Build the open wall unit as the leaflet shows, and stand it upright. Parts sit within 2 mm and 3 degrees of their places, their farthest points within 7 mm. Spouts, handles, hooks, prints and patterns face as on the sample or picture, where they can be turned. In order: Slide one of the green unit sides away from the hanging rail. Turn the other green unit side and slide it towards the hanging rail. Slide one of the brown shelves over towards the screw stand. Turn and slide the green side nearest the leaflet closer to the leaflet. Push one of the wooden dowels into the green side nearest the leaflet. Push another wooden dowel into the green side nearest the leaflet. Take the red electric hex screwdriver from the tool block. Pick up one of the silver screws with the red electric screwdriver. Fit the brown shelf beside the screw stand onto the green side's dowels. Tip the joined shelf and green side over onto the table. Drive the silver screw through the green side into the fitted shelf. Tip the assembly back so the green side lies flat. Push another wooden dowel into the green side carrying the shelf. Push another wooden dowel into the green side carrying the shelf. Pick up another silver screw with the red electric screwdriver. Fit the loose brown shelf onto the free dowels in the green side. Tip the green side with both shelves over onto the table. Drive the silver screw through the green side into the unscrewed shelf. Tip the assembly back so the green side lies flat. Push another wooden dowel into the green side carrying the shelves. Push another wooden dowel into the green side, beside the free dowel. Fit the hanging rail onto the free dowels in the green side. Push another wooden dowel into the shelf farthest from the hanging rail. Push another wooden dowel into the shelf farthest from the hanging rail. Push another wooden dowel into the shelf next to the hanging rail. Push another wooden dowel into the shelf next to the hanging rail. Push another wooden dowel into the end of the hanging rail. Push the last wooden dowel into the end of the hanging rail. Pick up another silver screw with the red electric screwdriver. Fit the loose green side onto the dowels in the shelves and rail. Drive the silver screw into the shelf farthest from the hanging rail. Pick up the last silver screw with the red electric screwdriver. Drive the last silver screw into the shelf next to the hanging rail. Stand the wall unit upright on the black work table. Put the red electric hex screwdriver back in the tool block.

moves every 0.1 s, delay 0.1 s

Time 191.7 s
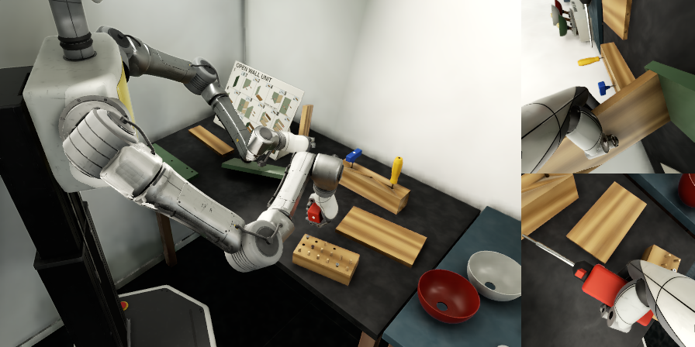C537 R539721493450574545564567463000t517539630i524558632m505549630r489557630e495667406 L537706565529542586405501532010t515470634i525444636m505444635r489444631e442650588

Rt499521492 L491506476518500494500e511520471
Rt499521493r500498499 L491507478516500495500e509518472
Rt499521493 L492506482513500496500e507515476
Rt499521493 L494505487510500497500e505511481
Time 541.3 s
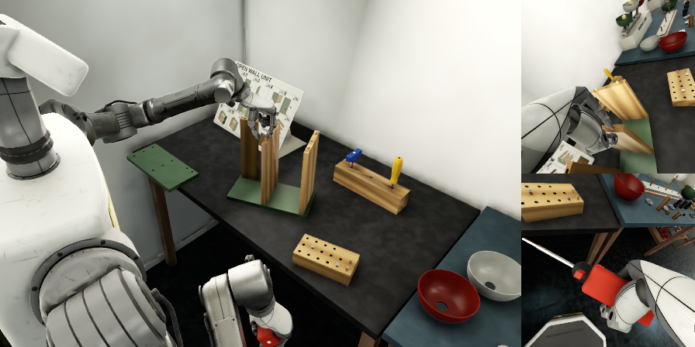C537 R501723387461592506592539494000t517540629i524557631m506549630r489556629e500687299 L500668525501600501402502482004t516465634i517436635m507453580r490456571e394647504

Rt493521492 Li499497501
Rt493521492 L497504499i499498501
Rt493521493 L497496498
Rt493521493 L504490492i500498501
Rt493521493 L513485482i500499500
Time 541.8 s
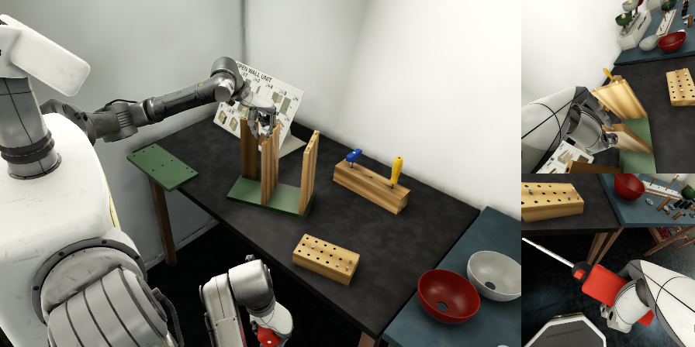C537 R501723388461592506592539494000t517540629i524557631m506549630r489556629e500687299 L500667525500600500402500482005t516465634i517434636m507453580r490456571e394646504

Rt493521492 L521491471500499500500i500501500
Rt493522492 L528502464500498500500i500501500
Rt493521492 L532511461500498500500
Rt493521492 L532514461500498500500
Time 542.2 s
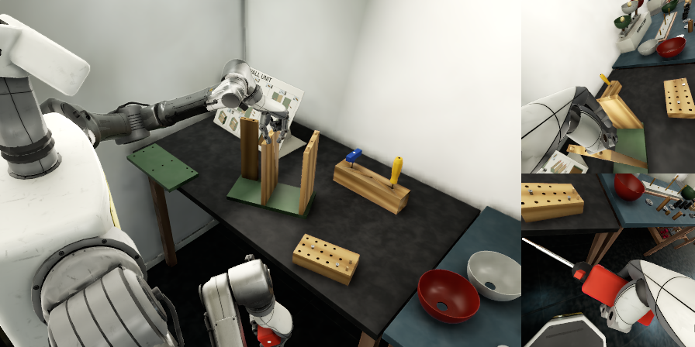C537 R501723387462592506592539494000t517540629i524557631m506549630r489556629e499687299 L510666512500600500402500481005t516465634i517434636m507453580r490456571e403648504

Rt493521492 L531516461
Rt493521493 L530518461500499500500
Rt493521493 L530519462500498499500
Rt493521493 L529521463
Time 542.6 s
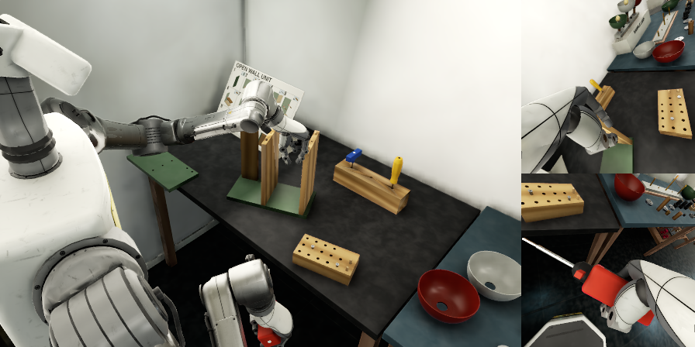C537 R501723388462592506592539494000t517540629i524557631m506549630r489556629e499687299 L525674496499600500402499478005t516465634i517434636m507453580r490456571e417655497

Rt493521492 L528523464501499500500
Rt493522492 L528525465501498500500
Rt493521492 L528526465
Rt493521492 L527528465500499499500
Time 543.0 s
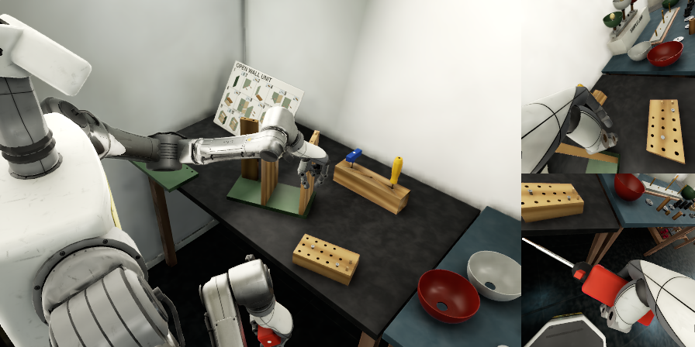C537 R501723387462592506592539494000t517540629i524557631m506549630r489556629e499687299 L538685481499600500403499476005t516465634i517434636m507453580r490456571e429661488

Rt493521492 L526529467500498499500
Rt493521493 L525530468
Rt493521493 L525531468500499499500
Rt493521493 L525532469500499499500
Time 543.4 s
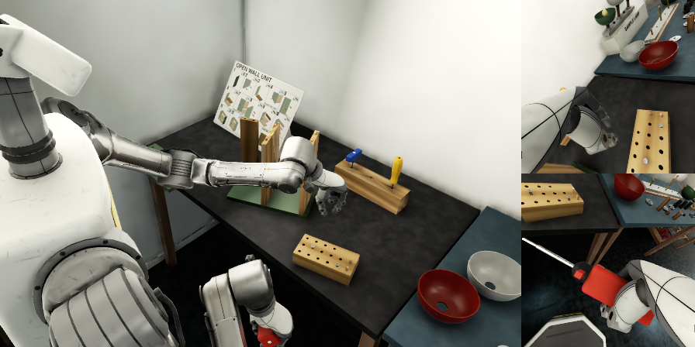C537 R501723387462592506592539494000t517540629i524557631m506549630r489556629e499687299 L550698467499600500404499474005t516465634i517434636m507453580r490456571e440667476

Rt493521492 L523531471500499499500
Rt493522492 L520529473500498499500
Rt493522492 L516524478
Rt493521492 L512518484
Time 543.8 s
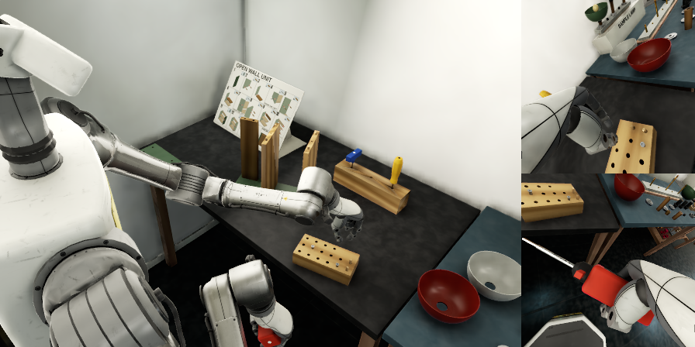C537 R501723387461592506592539494000t517540629i524557631m506549630r489556629e499687299 L561712454499600500404499472005t516465634i517434636m507453580r490456571e449670463

Rt493521492 L508512490
Rt493521492 L506508493
Rt493521493 L504505495
Rt493521493 L502503496
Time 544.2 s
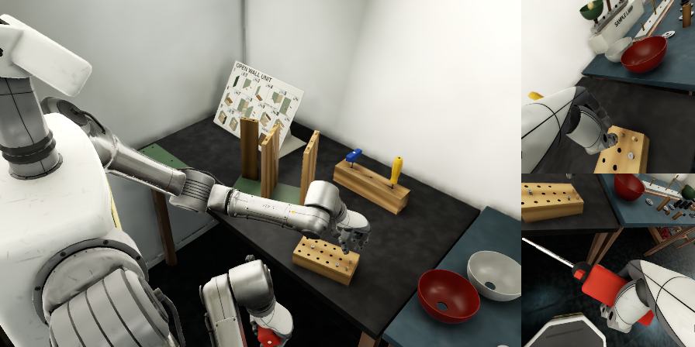C537 R501723387461592506592539494000t517541629i524557631m506549630r489556629e499687299 L565717449500600500404500472005t516465634i517434636m507453580r490456571e453670457

Rt493521493 L500502498500499500500
Rt493521492
Rt493522492
Rt493522492
Rt493521492
Rt493521492
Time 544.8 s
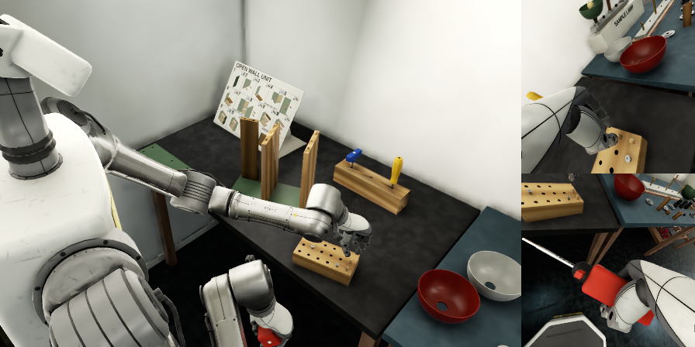C537 R501723387461592506592539494000t517541629i524557631m506549630r489556629e499687299 L566718449499600500404499471005t516465634i517434636m507453580r490456571e454670456

Rt493521492
Rt493521493 L498499501
Rt493521493
Rt493521493
Rt493521492
Rt493522492
Rt493522492 L499501500
Rt493521492 L499508501
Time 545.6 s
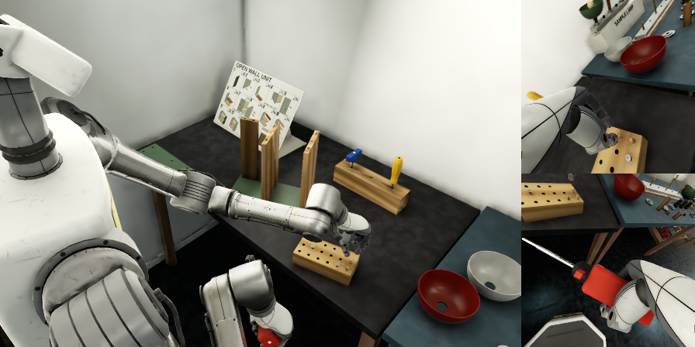C537 R501723387461592506592539494000t517540629i524557631m506549630r489556629e499687299 L565718449499600500404499471005t516465634i517434636m507453580r490456571e454670456

Rt493521492 L499514501
Rt493521492 L499514500
Rt493521493 L498511500
Rt493521493 L498508500
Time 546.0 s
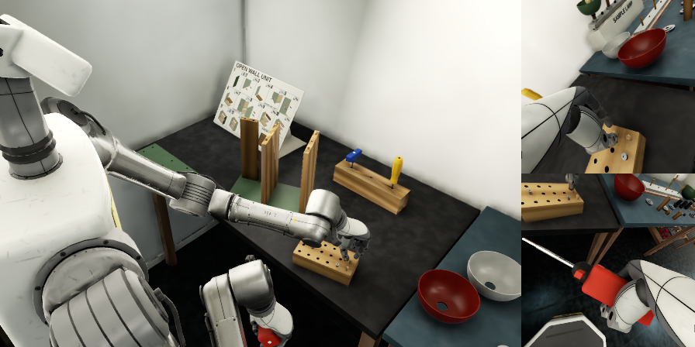C537 R501723387461592506592539494000t517541629i524557631m506549630r489556629e499687299 L565724450499600500404499471005t516465634i517434636m507453580r490456571e454671455

Rt493521493 L499505500
Rt493522492 L499503500
Rt493522492 L499502500
Rt493522492
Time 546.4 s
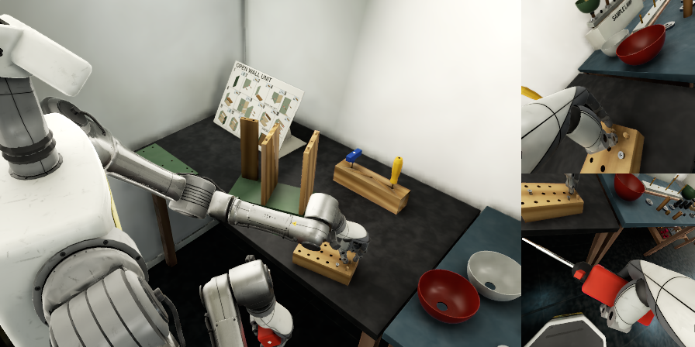C537 R501723387461592506592539494000t517540629i524557631m506549630r489556629e499687299 L565727450499600500404499471005t516465634i517434636m507453580r490456571e453672454

Rt493522492
Rt493521492
Rt493521492
Rt493521492 Lt500498500i500503500
Rt493521493 Lt501495500i501505500
Rt493521493 L499499500501501499500
Rt493521492 Lt501496499i501506498m500500499r500500499
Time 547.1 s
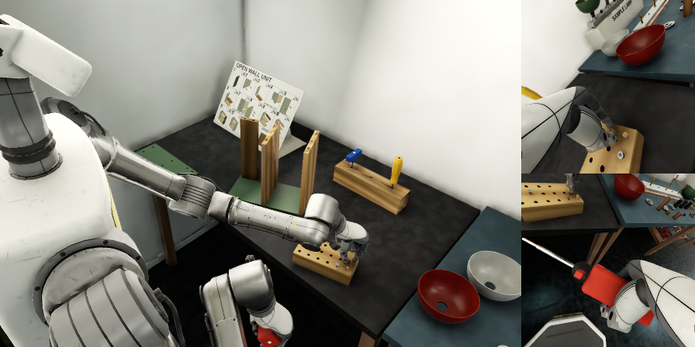C537 R501723387461592506592539494000t517540629i524557631m506549630r489556629e499687299 L565727450500600500404500471000t517462634i517438636m507453580r490456571e453672453

Rt493522492 L499500500500500500500t500496499i500506498m500500497r500500497
Rt493521492 Lt500496499m500500496
Rt493521492 Lt500496499i500503499r500500497
Rt493521492 Lt500496499m500500497r499499498
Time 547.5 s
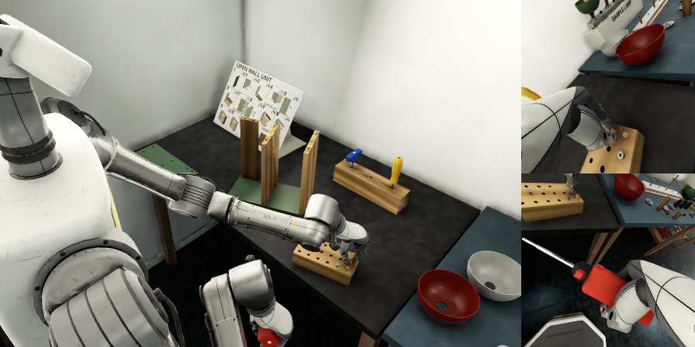C537 R501723387461592506592539494000t517540629i524557631m506549630r489556629e499687299 L566727450500600500404500471000t517461634i517440635m507453577r490456568e453672453

Rt493521493 Lt500496499
Rt493521493 L499498500t500496499m500500498r500499499
Rt493521493 L499495500
Rt493522492 L499493500
Rt493522492 L499492500
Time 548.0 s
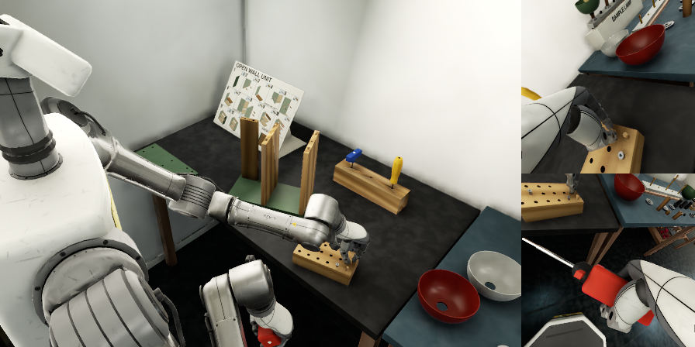C537 R501723387461592506592539494000t517540629i524557631m506549630r489556629e499687299 L566727450500600500404500471000t517461634i517440635m507453574r489455566e453672454

Rt493522492
Rt493522492
Rt493522492
Rt493521492
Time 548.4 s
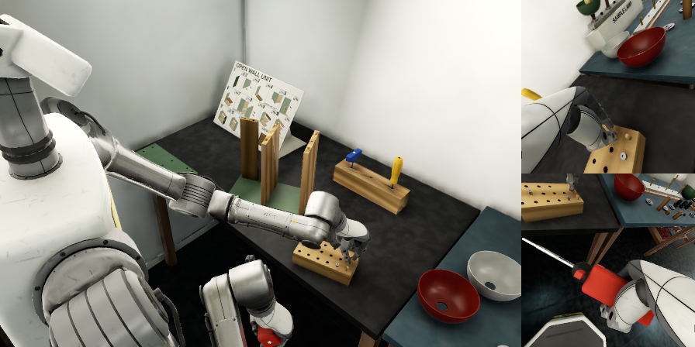C537 R501723387461592506592539494000t517540629i524557631m506549630r489556629e499687299 L566725450500600500404500471000t517461634i517440635m507453574r489455566e453672454

Rt493521492 L499496499
Rt493521492 L499488499e502496505
Rt493521492 L498479501e501494509
Rt493521493 L494469505e499494513
